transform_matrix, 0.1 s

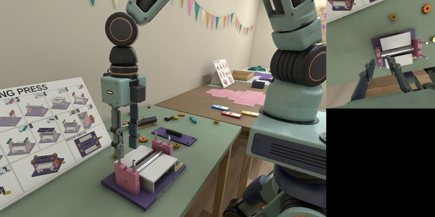R 365 326 946, 1 1 -100, 4 -100 -1, 42. Base. Camera 43 638 1203, 53 -79 -33, -83 -56 3
matrix: 0.999 0.040 0.005 0.365 0.040 -0.999 0.009 0.326 0.006 -0.009 -1.000 0.946; gripper: 0.042
base: 0.000 0.000 0.000

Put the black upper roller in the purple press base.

matrix: 0.988 0.154 0.002 0.390 0.154 -0.988 0.006 0.291 0.003 -0.006 -1.000 0.961; gripper: 0.044
